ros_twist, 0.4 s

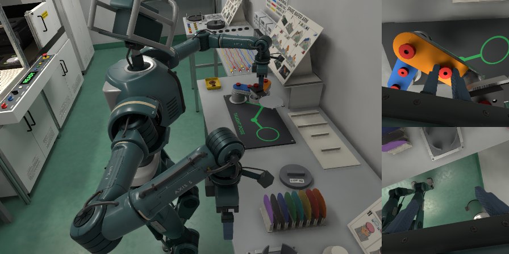R 284 -445 263, 0 0 -100, -1 -100 0, 110. L 504 346 155, 0 -1 -100, -15 -99 1, 23. Base. Camera 260 -862 837, -7 80 -60, 100 3 -9

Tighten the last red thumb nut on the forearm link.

right_twist: {linear: {x: 0.000, y: 0.000, z: 0.000}, angular: {x: 0.00, y: 0.00, z: 0.00}}
right_gripper: {position: 0.110}
left_twist: {linear: {x: 0.000, y: 0.000, z: 0.000}, angular: {x: 0.01, y: 0.01, z: -0.15}}
left_gripper: {position: 0.010}
cmd_vel: {linear: {x: 0.000, y: 0.000}, angular: {z: 0.000}}
